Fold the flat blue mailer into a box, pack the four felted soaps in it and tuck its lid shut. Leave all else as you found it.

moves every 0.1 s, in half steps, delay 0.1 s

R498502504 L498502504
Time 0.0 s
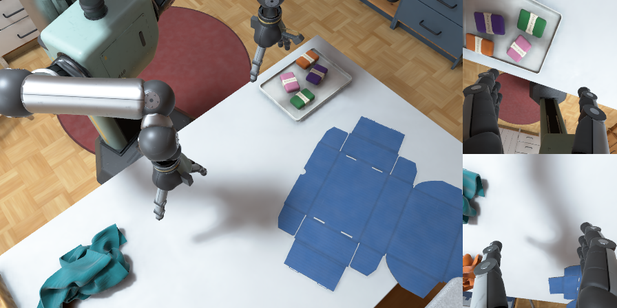C561 R460717346499600500554500584126t500425645i523574647m500574647r477574647e388646375 L519714446500600500445500417126t500576645i523426647m500426647r477426647e482642519

E504510
E512535
E523566
E531588
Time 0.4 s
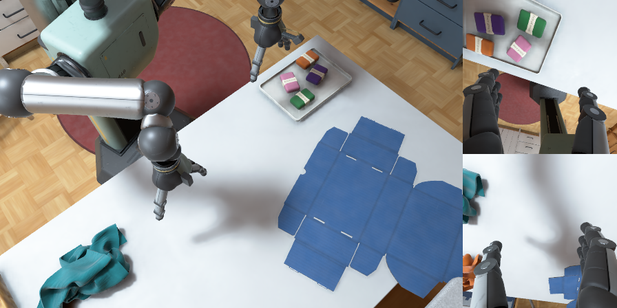C561 R460717346499600500554500584126t500425645i523574647m500574647r477574647e388646375 L519714446500600500445500417126t500576645i523426647m500426647r477426647e482642519

E532590
E525571
hold
hold
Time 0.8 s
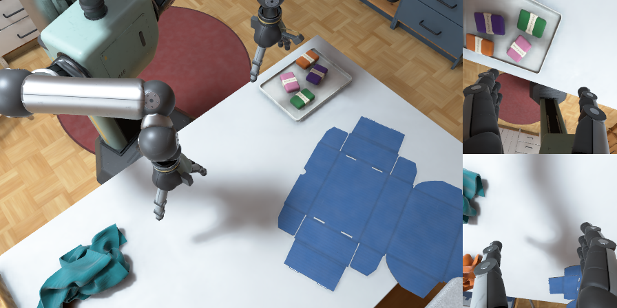C561 R460717346499600500554500584126t500425645i523574647m500574647r477574647e388646375 L519714446500600500445500417126t500576645i523426647m500426647r477426647e482642519

hold
hold
hold
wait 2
B503501499
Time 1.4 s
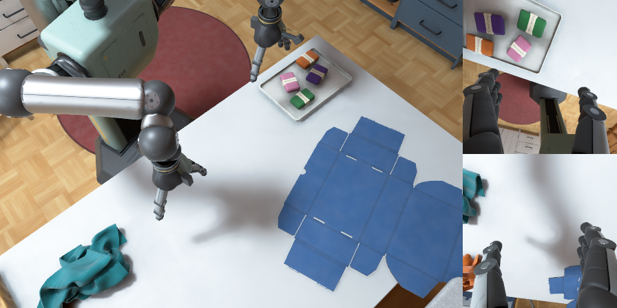C561 R460717346499600500554500584126t500425645i523574647m500574647r477574647e388646375 L519714446500600500445500417126t500576645i523426647m500426647r477426647e482642519

B511502496
B524505491
L503508501 B536507487
B544509484
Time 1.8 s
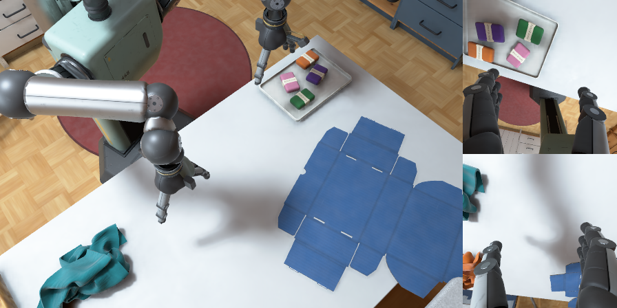C561 R465717341500600500556500583126t500425645i523574647m500574647r477574647e395647372 L526714439501600500443500418126t500576645i523426647m500426647r477426647e492642513

B547510482
B545510483
B539508485
B530506488
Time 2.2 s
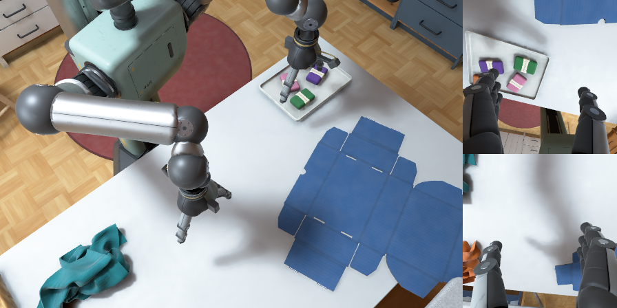C561 R477718329499600500560501580126t500425645i523574647m500574647r477574647e407646364 L543714424500600500439500421126t500576645i523426647m500426647r477426647e511642500

B517503493
R495500506
hold
hold
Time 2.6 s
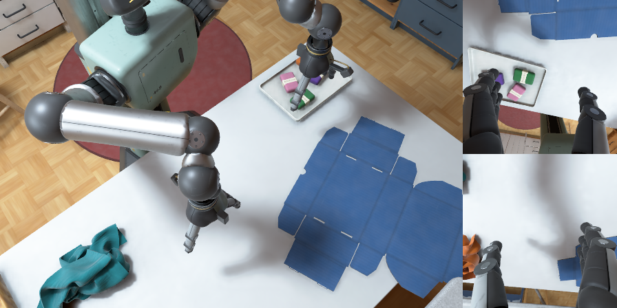C561 R479718326499600500561500579126t500425645i523574647m500574647r477574647e409646361 L547714420500600500438500422126t500576645i523426647m500426647r477426647e516642497

hold
hold
R504506502
hold
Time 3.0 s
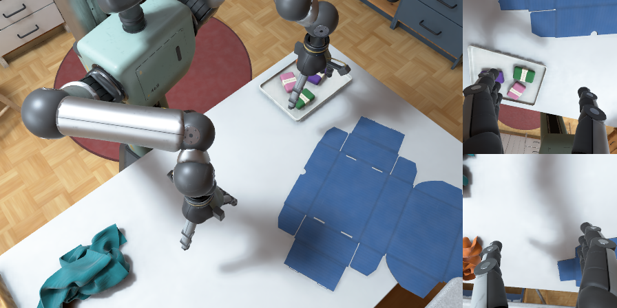C561 R478717327499600500561501579126t500425645i523574647m500574647r477574647e409646362 L546714421500600500438500422126t500576645i523426647m500426647r477426647e515642497

hold
hold
hold
R537508499497502490500t500502500i500498500m500498500r500498500e528516491 L519510492492474503500t500497500i500503500m500503500r500503500e504512456
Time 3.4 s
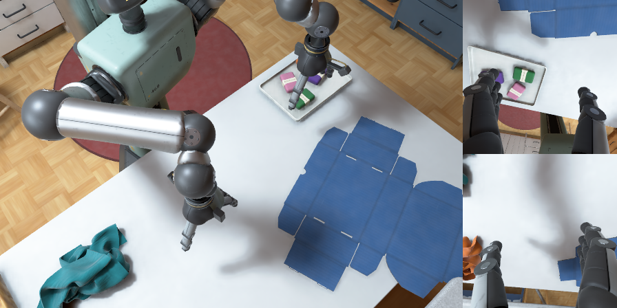C561 R478717326499600500561500579126t500425645i523574647m500574647r477574647e409646362 L546714421500600500438500422126t500576645i523426647m500426647r477426647e515642497

R575514492497504480500t500503501e536524482 L538514480487450505500t500495502i500503501m500503501r500503501e522524460
R591518490497504477500t500513504i500493502m500493502r500493502 L547516479485442507500t500499500i500501500m500501500r500501500e536534462
R594518490496504475500t500502500i500498500m500498500r500498500 L547516479482440506500t500497500i500503500m500503500r500503500e541538465
R591516493496504475500t500503499i500496500m500496500r500496500 L544516478484440505500t500497499i500504499m500504499r500504499
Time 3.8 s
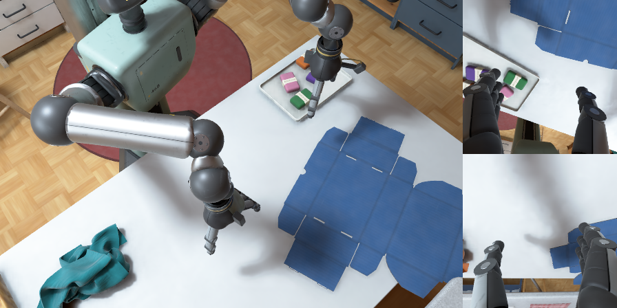C561 R497721323515599497563493577119t500432647i523569648m500569648r477569648e414650359 L555717415498599489474489404126t500573646i523429647m500429647r477429647e523648498

R589514494498506474500t500503498i500494499m500494499r500494499e543556461 L540514479484440505500i500504500m500504500r500504500
R589516491498506474500t500507498i500491499m500491499r500491499 L540514479482440506500t500497500i500504500m500504500r500504500
R590518488496504475500t500509499i500490499m500490499r500490499 L542514480483440508500t500497500i500505500m500505500r500505500
R592516491495504474500t500508499i500491499m500491499r500491499 L544516481485440509500t500497500
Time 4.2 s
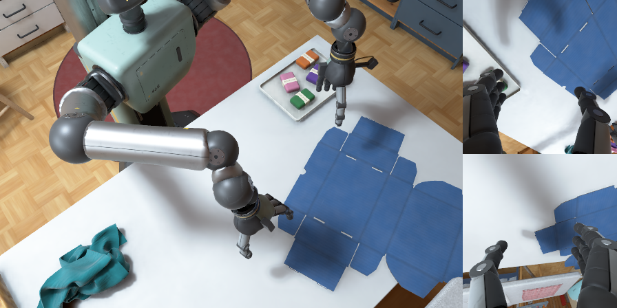C561 R517724320532595494564483575105t500437645i523560647m500560647r477560647e421658354 L565719409501597477520477405116t500569645i523435647m500435647r477435647e530655499

R591516493495504474500t500507500i500496500m500496500r500496500 L541514481485442514500t500495500i500504500m500504500r500504500
R589518491496504475500t500506500i500495500m500495500r500495500 L538514480484442518500t500493500i500504500m500504500r500504500
R589518491498506474500t500507500i500494500m500494500r500494500 L538514480484442518500t500496500i500504500m500504500r500504500
R591518493498506474500t500508500 L541514481484442518500t500494500i500504500m500504500r500504500
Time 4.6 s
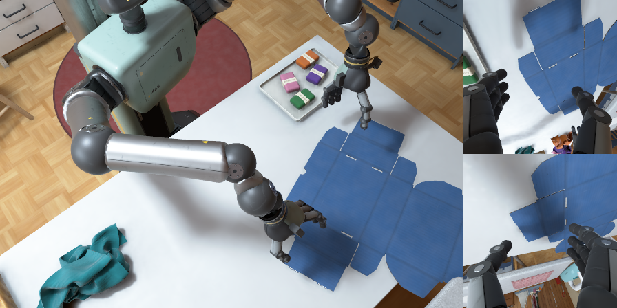C561 R538727317548587490563474573091t500444645i523553646m500553646r477553646e429666351 L574722403502594467561473426105t500562646i523440647m500440647r477440647e536663499

R591516493496504475500t500508500i500494500m500494500r500494500 L538514480484444518500t500497500i500504500m500504500r500504500
R589516491495504474500t500508499i500494500m500494500r500494500 L536516482482444519500t500494500i500504500m500504500r500504500
R588516492495504474500t500507499i500493500m500493500r500493500 L538514483483444521500t500497499i500504500m500504500r500504500
R588518492496504475500t500507500 L536514482485442519500t500495499i500505500m500505500r500505500
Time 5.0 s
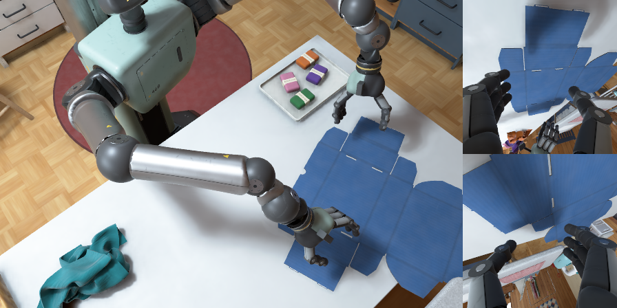C561 R558730314563576486559465572076t500452645i523546646m500546646r477546646e439675351 L583725398505590457590477462096t500558646i523444647m500444647r477444647e541670498

R583518493497504477500t500507500i500495500m500495500r500495500 L536514482485442519500t500493499i500505500m500505500r500505500
R549512497496504485500t500506500i500495500m500495500r500495500 L536514482482446522500t500493500i500505500m500505500r500505500
R514504505498502494500t500501500i500495500m500495500r500495500 L536514482481446525500t500497500i500505500m500505500r500505500
Rt500502500 L535514483483448526500t500496500i500505500m500505500r500505500
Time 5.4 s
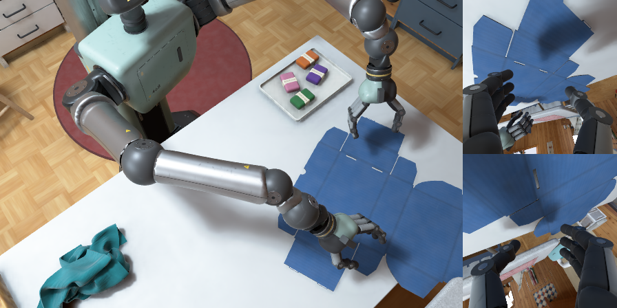C561 R571733313570569483557460572064t500458645i523540646m500540646r477540646e446681353 L592727393510586450600492505084t500552645i523450647m500450647r477450647e545677497

Rt500504500 L532512483481448528500t500498500i500505500m500505500r500505500
Rt500509499i500496500m500496500r500496500 L532514483481448528500t500494500i500505500m500505500r500505500
Rt500501500i500499500m500499500r500499500 L536516485481446528500t500496500i500505500m500505500r500505500
Rt500499500 L535516483481446528500i500505500m500505500r500505500
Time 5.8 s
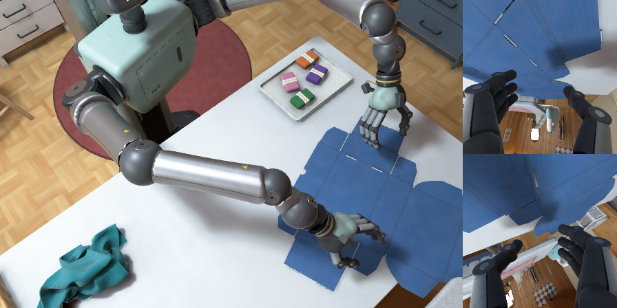C561 R570732313570569483557460572056t500463644i523537646m500537646r477537646e446681353 L600730388514581443589515544075t500548645i523455647m500455647r477455647e547684494

L532514483481448525500t500496500i500505500m500505500r500505500
L531514481481448525500t500497500i500505500m500505500r500505500e494522441
L528514483481452525500t500497500
L517508492489470516500t500496500
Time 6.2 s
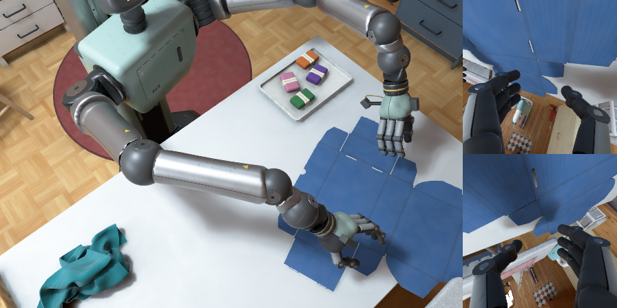C561 R570732313570569483557460572059t500461645i523538646m500538646r477538646e446681353 L607732383521577440565535568068t500545645i523460647m500460647r477460647e548688492

Lt500495500
L497502505498498501500t500499500
Lt500495500i500504500m500504500r500504500
Lt500499500i500501500m500501500r500501500
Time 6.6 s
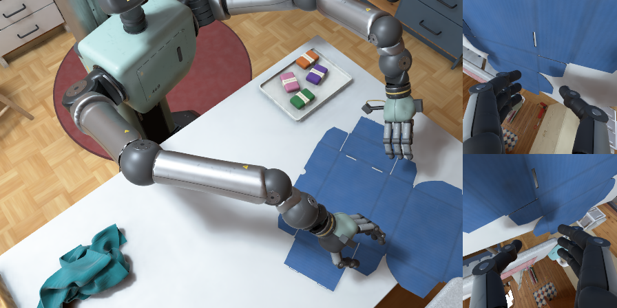C561 R570732313570569483557460572059t500460645i523538646m500538646r477538646e446681353 L609732382523576439556541572062t500542645i523462647m500462647r477462647e548690490

R495508504 L497510505t500497500i500501500m500501500r500501500
R497540500 L501542502499500498500t500499500i500499500m500499500r500499500
R498570497 L506572501
R499570498 L506572501
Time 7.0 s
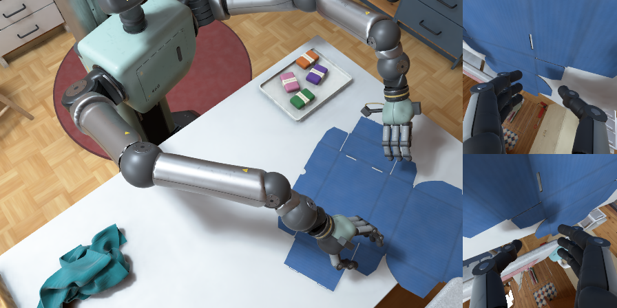C561 R570738312570569483557460572060t500460645i523538646m500538646r477538646e446683352 L609738382524576439556541572060t500540645i523463647m500463647r477463647e549692491

R497548502 L500548503
R495524504499500498500 L495526506499500498500
R494514505 L495520506
R496516505
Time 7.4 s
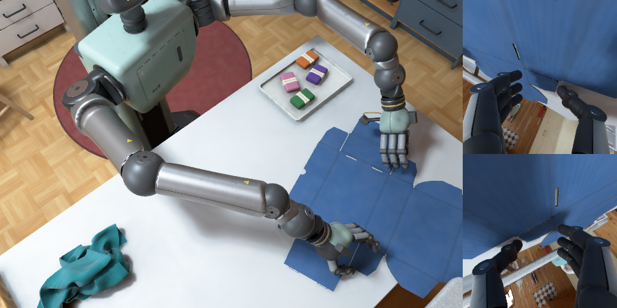C561 R570746312571568482556460572058t500462644i523538646m500538646r477538646e445688349 L610746382525575438557540572057t500538645i523462647m500463647r477463647e551698492

hold
Rt500497501 Lt500503501
Rt500496501 Lt500504501
R498512507 L494518502
R491510512t500495501 L487514505501502504500t500505501
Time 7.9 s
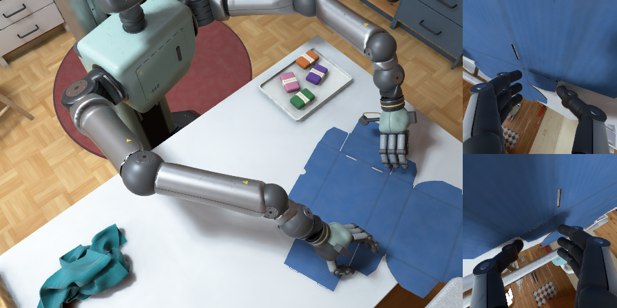C561 R570746311571568482557460572057t500463644i523538646m500538646r477538646e445689350 L610746382525575439557539572057t500537645i523462647m500462647r477463647e550698492

R485508517504498502500e500510497 L479512509502502506500
R474508515506498505500t500494501 L472512507502502509500t500505501
R460508511508498507500t500494501 L468512502502502509500t500505501
R444508506510496510500t500493501 L459512496503502508500t500505501
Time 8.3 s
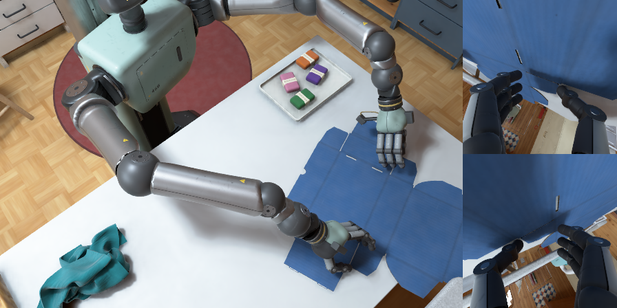C561 R567746313570569484556460573057t500463645i523538646m500538646r477538646e443686349 L608746382523576439558539572058t500538645i523462647m500462647r477463647e551697493

R430508504511494514500 L448512492505502509500t500505500
R422508505512492516500 L443514489505502509500
R420508504511494514500t500492500 L445514487505504509500t500504500
R420508504511494514500 L445514487503504510500
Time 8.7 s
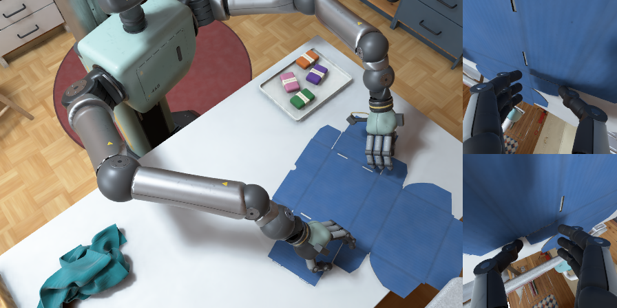C561 R554746314565575491556460573058t500462645i523538646m500538646r477538646e433683344 L599745380520578441557539572061t500541645i523462647m500462647r477462647e550696493

R421508503513494513500 L442514484503502510500t500502501
R421510503513494513500e469502486 L444516483503502510500t500501501e487498451
R421510503511494514500t500493501 L442516481t500500501
R420510502511494514500 L442516481503502508500
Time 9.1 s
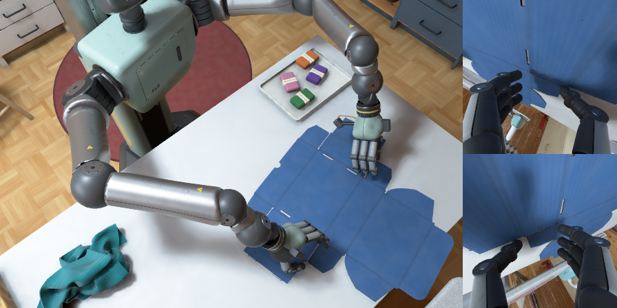C561 R536745315558581501556460573059t500461645i523538646m500538646r477538646e419679339 L587745376516581443557539572062t500542645i523462647m500462647r477462647e549695490

R422510500510496513500t500492501 L444516480503502508500t500499501
R420510499510496513500 L443516479502502509500
R420510502510496513500 L440516478502502509500t500499500
R421510503510496513500 L440516478501502507500
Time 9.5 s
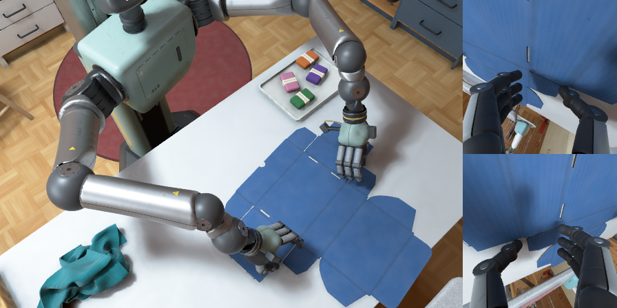C561 R521745314552585507556460573059t500461645i523538646m500538646r477538646e410678338 L577745372513582445557539572061t500541645i523462647m500462647r477462647e548694487

R420510502510496513500 L441514480501502507500
R420510504511494511500 L441514480502502509500
R421510506511494511500 L440514481502502509500
R419510507510496513500 L436514484501504507500
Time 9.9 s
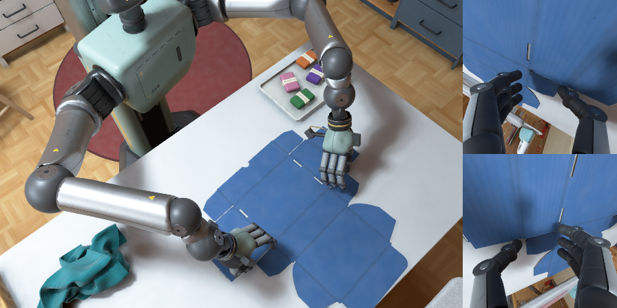C561 R505745315546588514556460573059t500461645i523538646m500538646r477538646e400677336 L566745368511584446557539572059t500539645i523462647m500462647r477462647e547694482

R419510510510496513500 L437514488501504507500t500501501
R421510513510496513500 L437514494502502509500
R422510517510496513500t500492500 L435514498505502509500
R424510523511496511500 L434514506506504511500
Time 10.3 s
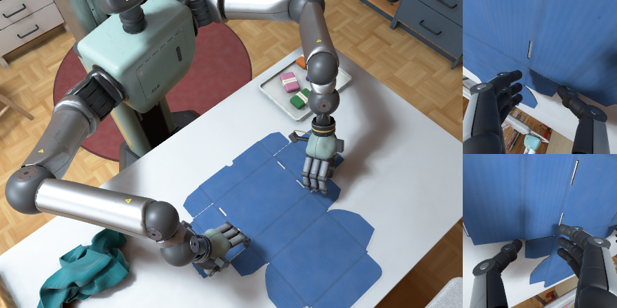C561 R489745316538590520556460573059t500461645i523538646m500538646r477538646e390677336 L553745364507585447557540572058t500538645i523462647m500462647r477462647e546694479

R425510528511496511500 L434512516506504511500t500503501e487498467
R429510535511494514500 L433512527505504513500t500504501e491486485
R435510543511494514500 L434512539507506515500t500505501e493484491
R441510548513494513500 L440512550509508515500t500506501e494484499
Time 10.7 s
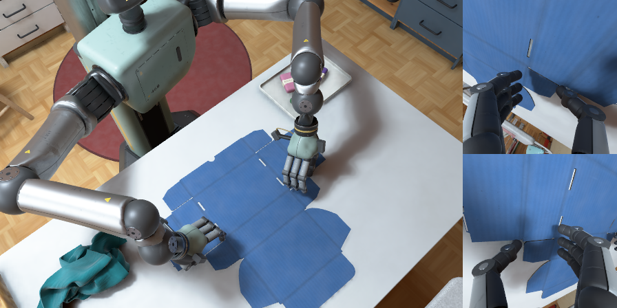C561 R473745321530591527556460573060t500460645i523538646m500538646r477538646e382678337 L540745367501587451557540572056t500537645i523462647m500462647r477462647e545691479

R447510552513496513500 L445512556510506515500t500507501e496488498
R450510557510498510500t500494501 L447512562510506515500t500508501e499498498
R453510557 L451512564511506514500t500509501e500496503
R454510558t500495501 L450512567512508516500t500510501e497490502
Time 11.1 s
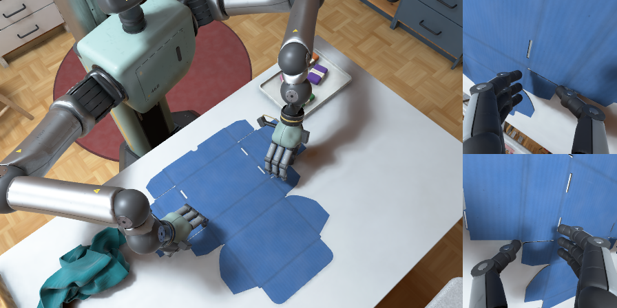C561 R461745332522592533556461573061t500459645i523538646m500538646r477538646e372680337 L527745379489590458557540571055t500536645i523462647m500462647r477462647e546686487

R454510559 L449512565512506516500t500511501e499494506
R454510561t500496501 L451512564510506515500t500512501
R452510563t500496501 L451512564510506515500t500512501
R450510562t500497501e462534504 L451512564511506514500t500513501
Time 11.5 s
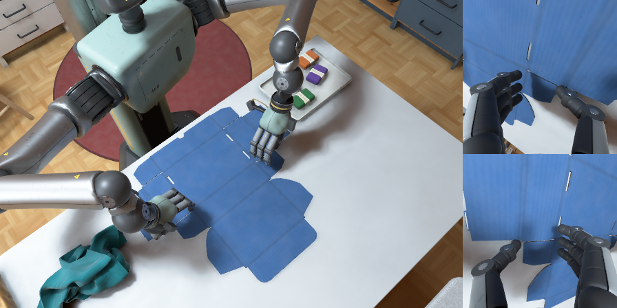C561 R452745343522592532556461573061t500459645i523538646m500538646r477538646e362687339 L516745392479591465557540571056t500537645i523462647m500462647r477462647e548685494

R450510559e464532506 L451512561511506514500e500502497
R458510550e471528505 L457512552t500513501e497492502
R470508539t500496501e481516505 L467510539e496494498
R484494525e494498505 L483500524t500513500
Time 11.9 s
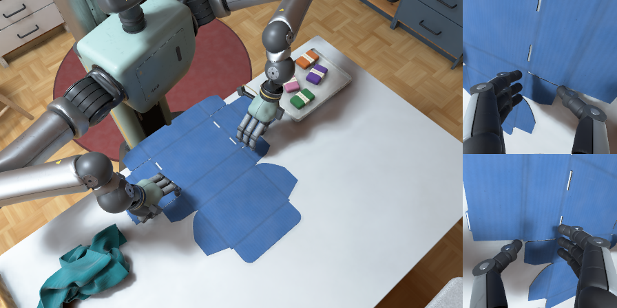C561 R444745352522592532556461573059t500461645i523538646m500538646r477538646e355691340 L508745401473592470557540571058t500538645i523462647m500462647r477462647e548684499

R496480511e505482504 L496486511
R503468500t500499500e511472504 L504474502501500504500
R503466500t500502499e514470505 L504470499t500499500
R501480504t500503499 L500482503t500492500
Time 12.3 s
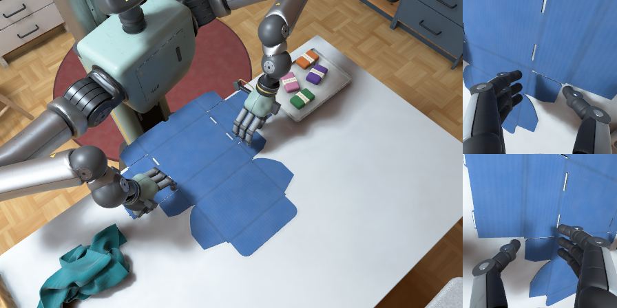C561 R442741354521591534556460572062t500457646i523538646m500538646r477538646e354686343 L507741403471591472557540572069t500550645i523462647m500462647r477462647e547681500

L498492504t500490500
R501500504
L500502503
hold
